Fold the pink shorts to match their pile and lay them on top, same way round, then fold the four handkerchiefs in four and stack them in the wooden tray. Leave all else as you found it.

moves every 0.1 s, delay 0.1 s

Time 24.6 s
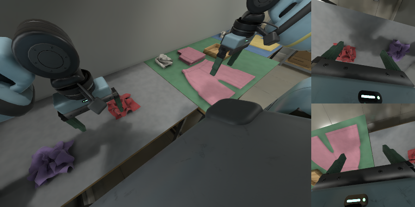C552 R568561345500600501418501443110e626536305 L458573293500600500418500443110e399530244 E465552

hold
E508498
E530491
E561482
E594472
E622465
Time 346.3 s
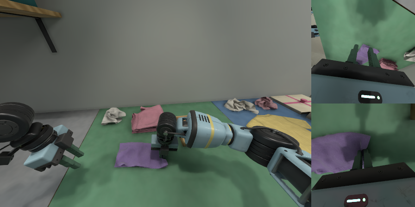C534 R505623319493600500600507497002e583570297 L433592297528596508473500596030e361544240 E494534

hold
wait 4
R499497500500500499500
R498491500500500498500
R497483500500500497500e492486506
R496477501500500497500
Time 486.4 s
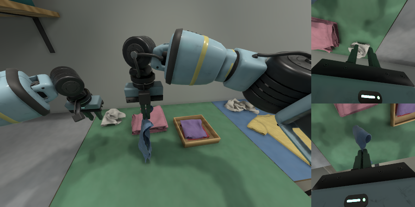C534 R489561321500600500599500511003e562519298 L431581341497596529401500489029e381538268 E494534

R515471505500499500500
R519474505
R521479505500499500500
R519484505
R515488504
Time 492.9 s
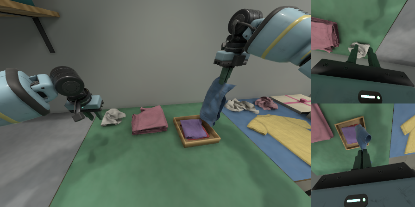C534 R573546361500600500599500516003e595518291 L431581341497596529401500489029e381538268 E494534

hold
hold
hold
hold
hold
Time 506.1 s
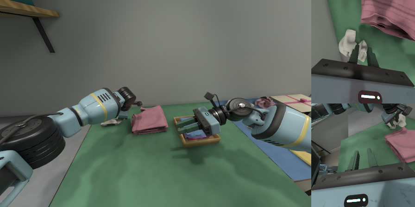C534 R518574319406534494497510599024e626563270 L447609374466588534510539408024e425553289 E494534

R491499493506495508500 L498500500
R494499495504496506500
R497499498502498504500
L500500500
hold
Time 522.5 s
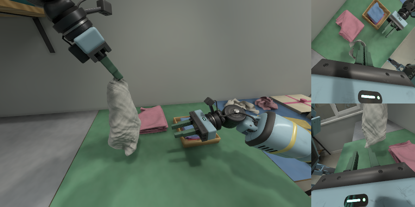C534 R514574317403521489489500599030e625569270 L472527328539588528558500418002e397492257 E494534

hold
hold
hold
hold
hold
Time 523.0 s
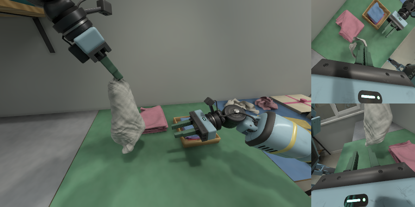C534 R514574317403521489489500599030e625569270 L472527328539588528558500418002e397492257 E494534

hold
hold
hold
hold
hold
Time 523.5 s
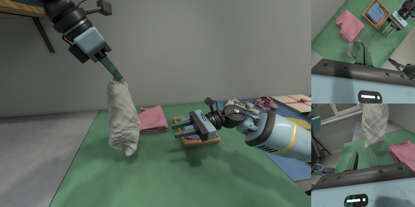C534 R514574317403521489489500599030e625569270 L472527328539588528558500418002e397492257 E494534

hold
hold
hold
L500500500500499500500
hold
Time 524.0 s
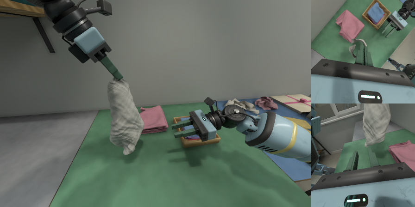C534 R514574317403521489489500599030e625569270 L472527328539588528558500418002e397492257 E494534

hold
hold
hold
hold
hold
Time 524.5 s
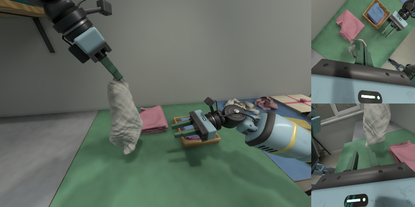C534 R514574317403521489489500599030e625569270 L472527328539588528558500419002e398492257 E494534

hold
hold
hold
hold
hold
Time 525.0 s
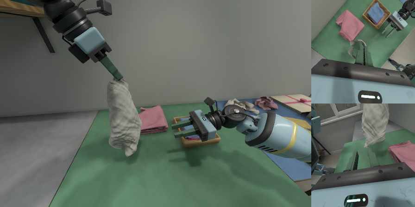C534 R514574317403521489489500599030e625569270 L472527328539588528558500419002e398492257 E494534

hold
hold
hold
hold
hold
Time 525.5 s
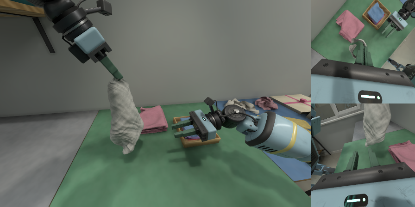C534 R514574317403521489489500599030e625569270 L472527328539588528558500419002e398492257 E494534

hold
hold
hold
hold
hold
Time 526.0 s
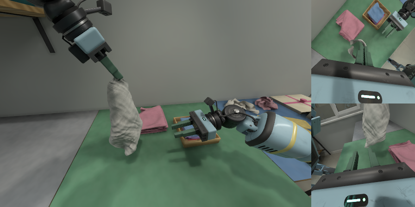C534 R514574317403521489489500599030e625569270 L472527328539588528558500419002e398492257 E494534

hold
hold
hold
hold
hold
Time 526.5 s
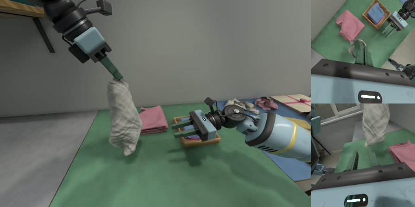C534 R514574317403521489489500599030e625569270 L472527328539588528558500419002e398492257 E494534

hold
hold
hold
hold
hold
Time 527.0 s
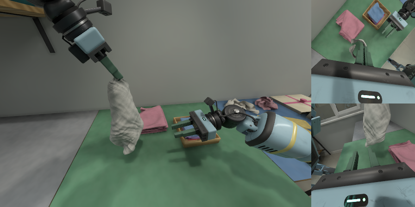C534 R514574317403521489489500599030e625569270 L472527328539588528558500419002e398492257 E494534

hold
hold
hold
hold
hold
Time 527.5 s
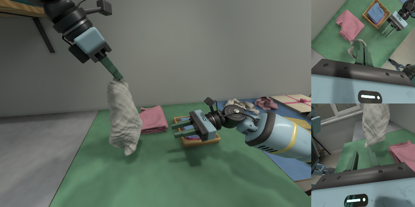C534 R514574317403521489489500599030e625569270 L472527328539588528558500419002e398492257 E494534

hold
hold
hold
hold
hold
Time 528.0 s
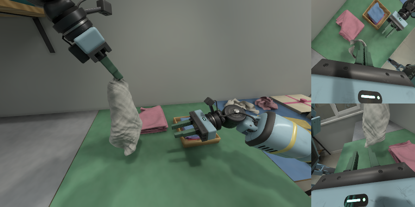C534 R514574317403521489489500599030e625569270 L472527328539588528558500419002e398492257 E494534

hold
hold
hold
hold
hold
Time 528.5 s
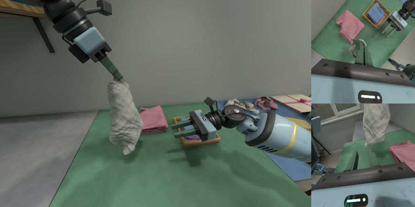C534 R514574317403521489489500599030e625569270 L472527328539588528558500419002e398492257 E494534

hold
hold
hold
hold
hold
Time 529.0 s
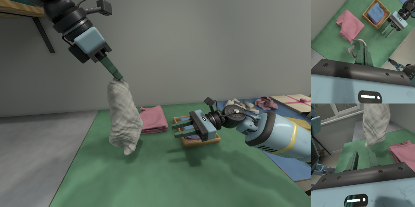C534 R514574317403521489489500599030e625569270 L472527328539588528558500419002e398492257 E494534

hold
hold
hold
hold
L499500500499500501500
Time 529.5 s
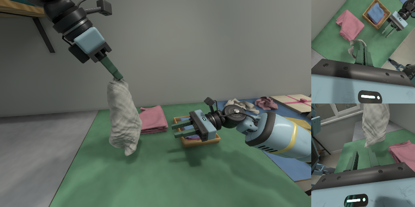C534 R514574317403521489489500599030e625569270 L472527328539588528558500419002e398492257 E494534

L499501500498499503500
L500501501496498505500e512493502
L500501502496498505500
L499501502495498506500
L498502502495498507500
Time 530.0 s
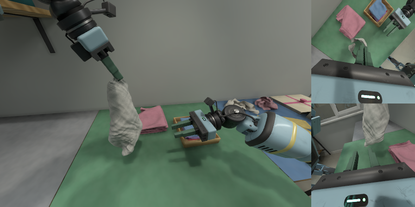C534 R514574317403521489489500599030e625569270 L472528328533591524560500420002e401490258 E494534

L499501501495498507500
L500500501495497506500
L500500501494497506500e519495504
L500501500494498507500
L499501500495498507500
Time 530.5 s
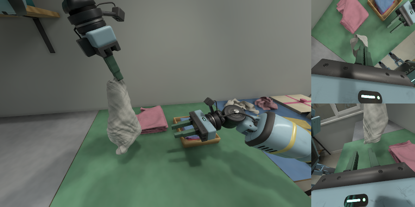C534 R514574317403521489489500599030e625569270 L471529329521596516563499423002e411488261 E494534

L499501500495497507500
L499501500495497506500
L500500500496498505500
L500500500497498505500
L499500501498499504500
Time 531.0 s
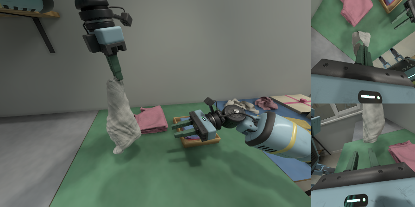C534 R514574317403521489489500599030e625569270 L471529329509599507566500425002e419487264 E494534

hold
L500500500
hold
hold
L500500500
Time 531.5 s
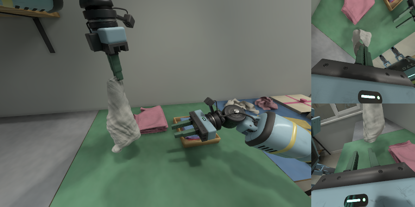C534 R514574317403521489489500599030e625569270 L471529329506600506567501426002e422487265 E494534

hold
hold
hold
hold
hold
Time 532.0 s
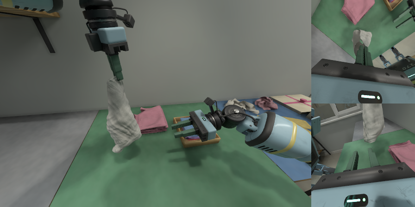C534 R514574317403521489489500599030e625569270 L471529329506600506567501426002e422487265 E494534

hold
hold
hold
hold
hold
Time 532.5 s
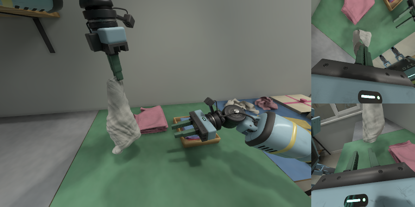C534 R514574317403521489489500599030e625569270 L471529329506600506567501426002e421487265 E494534

hold
hold
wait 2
L500500499499503500500
L499501498499507499500
L498501497500510499500e491506503
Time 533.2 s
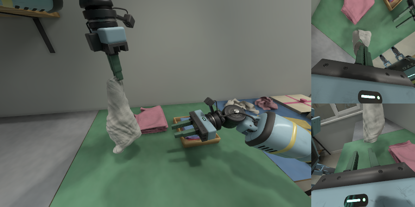C534 R514574317403521489489500599030e625569270 L471529329506600505566500425002e421488265 E494534

L498501497501513499500e488509505
L498501496500515499500e488511507
L498501496500516499500e490509505
L498502496500517499500
L498502495500517500500
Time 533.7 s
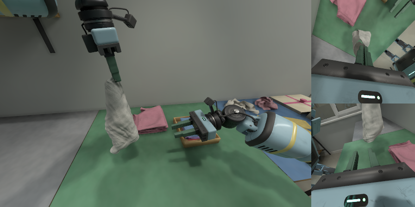C534 R514574317403521489489500599030e625569270 L470529327509600504545499411002e416492267 E494534

L498501495500517500500
L498501496500516499500
L498501496500516499500
L498502496500517499500
L499501496500517499500
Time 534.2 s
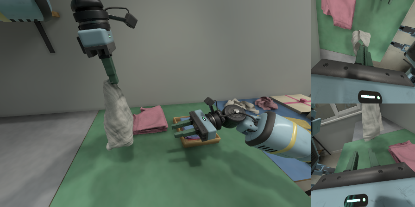C534 R514574316403521489489500599030e625569270 L469530325511599501515499401002e412495268 E494534

L499501496500517499500
L499501496500517499500e497502500
L498502496500516500500
L498501496500516500500
L499501496500517499500
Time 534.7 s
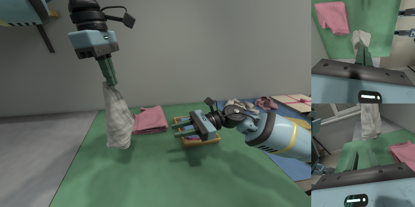C534 R514574316403521489489500599030e625569270 L468531322512599498483500401002e410496269 E494534

L499501496500517499500
L498501497499516499500
L498501497499516499500
L499501496499517499500
L499501496499517500500
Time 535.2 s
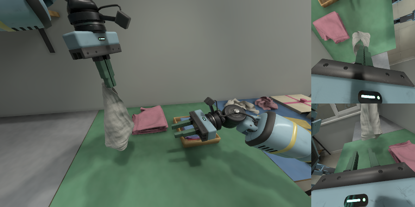C534 R514574316403521489489500599030e625569270 L467531320512599493454500411002e409499271 E494534

L498501496498516500500e502501502
L499501497498516499500
L499501497499517499500
L499501497499517499500
L499501496499517500500
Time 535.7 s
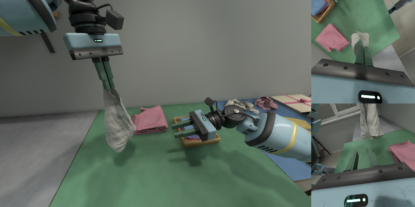C534 R514574317403521489489500599030e625569270 L466532319510599487428499430002e409501272 E494534

L498501496499516500500e502499500
L498501497499516499500e502498500
L499500497499517499500
L499501497499517499500
L499501497499516500500
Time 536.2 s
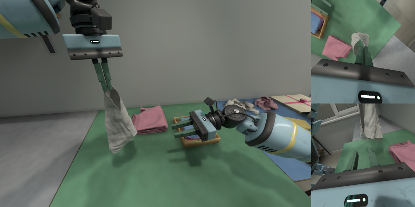C534 R514574317403521489489500599030e625569270 L466533317507598483410499456002e410502273 E494534

L498501497499516500500
L499501498499517499500
L498501498498517499500
L499501498499515500500e503500501
L499501498499513500500
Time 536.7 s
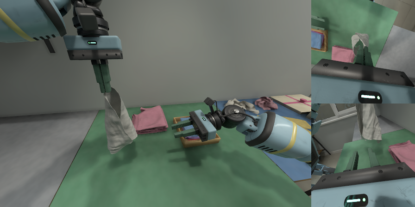C534 R514574317403521489489500599030e625569270 L465533315502598479401499486002e411504275 E494534

L500500498499511499500
L499500499499508499500
L499500500500505500500
L500500500
hold
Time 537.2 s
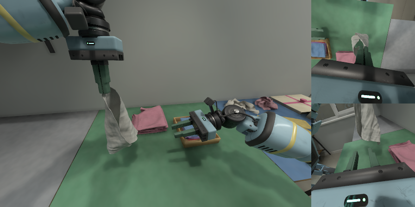C534 R514574317403521489489500599030e625569270 L464533315499598478400500504002e412505275 E494534

hold
hold
hold
hold
hold
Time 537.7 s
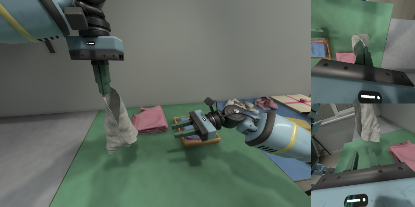C534 R514574317403521489489500599030e625569270 L465533315499598478400500504002e412505276 E494534

hold
hold
hold
hold
hold
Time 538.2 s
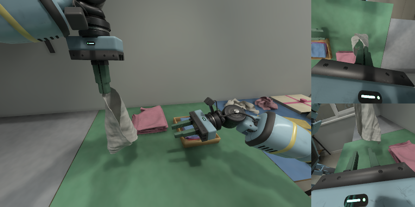C534 R514574317403521489489500599030e625569270 L465533315499598478400500504002e412505276 E494534

hold
hold
L500500500501498500500
L501500500502496501500
L501500500504494502500
L501499499505492502500
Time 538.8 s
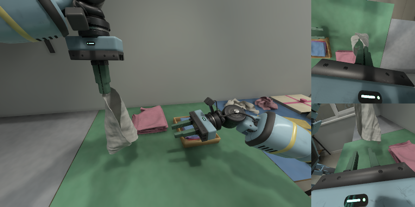C534 R514574317403521489489500599030e625569270 L465533315499598480400499501002e412504275 E494534

L501499499505491502500
L500499500505491502500
L501499500506490502500
L501499500506490502500
L501499500506490502500e497492493
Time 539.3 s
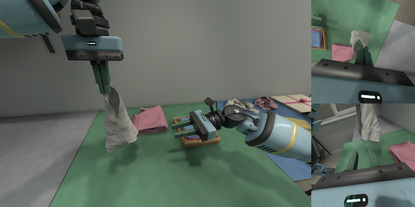C534 R514574317403521489489500599030e625569270 L465533314498599489401496484002e409502273 E494534

L500499499505490502500
L501499499505490502500
L501499500506491502500
L501499500506491502500
L500499499506490502500
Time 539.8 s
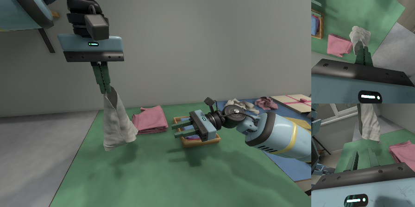C534 R514574317403521489489500599030e625569270 L466532314495600499406495466002e408499270 E494534

L500499499506490502500
L500499500505490502500
L501499500505490502500
L501499499506490502500
L501499499506490502500e502491493
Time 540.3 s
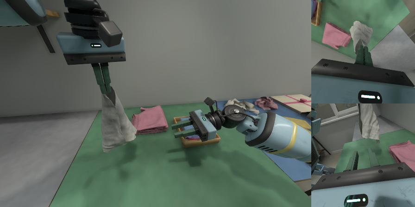C534 R514574317403521489489500599030e625569270 L466532314490599508414496448002e408496268 E494534

L500499499505491502500
L500498499505491502500
L500499500505492502500
L500499500504494501500
L500499500503495501500e500501501
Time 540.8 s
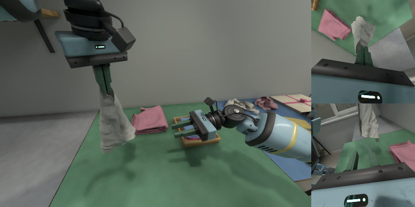C534 R514574316403521489489500599030e625569270 L466531313484597516425499434002e409492265 E494534

hold
hold
hold
hold
hold
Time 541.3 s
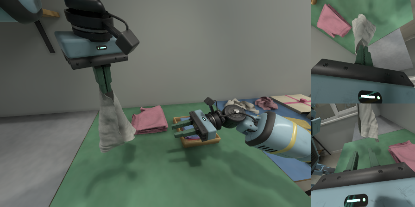C534 R514574317403521489489500599030e625569270 L466531313483597518428500431002e409492265 E494534

hold
hold
hold
hold
hold
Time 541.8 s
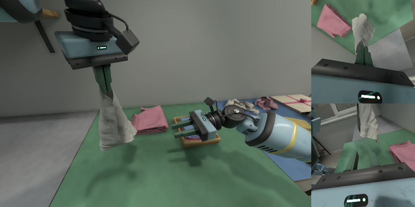C534 R514574317403521489489500599030e625569270 L466531313483597518427500431002e409492265 E494534

hold
hold
R494503499
R488506497500500502500
R481509496499500504500
R477510495499500504500
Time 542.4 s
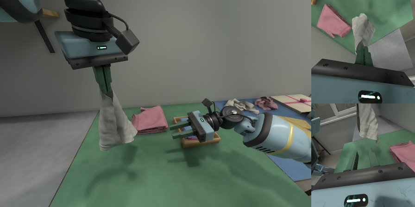C534 R512575316403520489489499599030e623570271 L466531313483597518427500431002e409492265 E494534

R474510495500500504500e487512508
R473509496500500505500e486512508
R473508496499500505500
R473508496499500504500
R473507497500500503500
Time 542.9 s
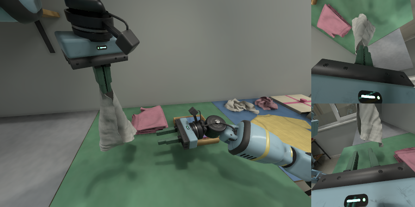C534 R498580314401511489489500599030e616578275 L466531313483597518427500431002e409492265 E494534

R474506497500500502500
R479504497500500502500
R485502498
R493501500
R498500500
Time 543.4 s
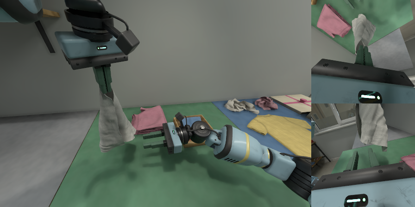C534 R486583312401507489488500599030e607583279 L466531313483597518427500431002e409492265 E494534

hold
hold
R496502500
R491504500500500500495
R486505499
R482504498
